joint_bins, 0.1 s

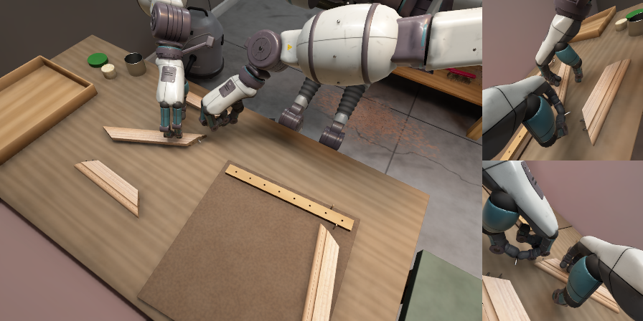R joints 139 69 -105 119 71 -46 32, 725 -251 36, 10 5 -99, 89 45 11, 53, tips 21 21 153, 30 96 154, 6 94 154. L joints 150 19 -115 114 67 -50 75, 666 -149 30, 0 0 -100, -84 54 0, 0, tips 24 -49 133, 28 -66 136, 9 -56 79. Torso joints 293. Base. Camera 1097 162 640, -49 -27 -83, -53 85 3

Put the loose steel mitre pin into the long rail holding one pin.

128 128 128 128 128 128 128 114 128 128 128 127 126 128 128 128 128 128 128 128 128 128 128 128 0 128 128 128 128 128 128 128 128 128 128 128 128 128
